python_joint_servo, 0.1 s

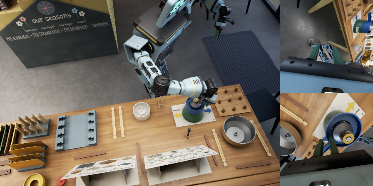R joints 115 32 -109 84 -81 76 -47, 548 -191 182, 0 0 -100, -99 -12 0, 21. L joints 122 108 -108 124 113 -72 13, 301 406 217, 17 -54 -83, -3 -84 54, 42. Torso joints 476. Base. Camera 773 -984 1469, -41 38 -83, 76 64 -8
right.servo_j([2.015, 0.553, -1.901, 1.469, -1.420, 1.335, -0.816])
right.gripper.move(0.021)
left.servo_j([2.135, 1.892, -1.889, 2.168, 1.978, -1.248, 0.222])
left.gripper.move(0.042)
torso.move(0.476)
base.move(0.000, 0.000, 0.000)

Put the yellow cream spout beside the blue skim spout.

right.servo_j([2.094, 0.643, -1.905, 1.548, -1.383, 1.368, -0.724])
left.servo_j([2.137, 1.893, -1.886, 2.172, 1.978, -1.250, 0.226])
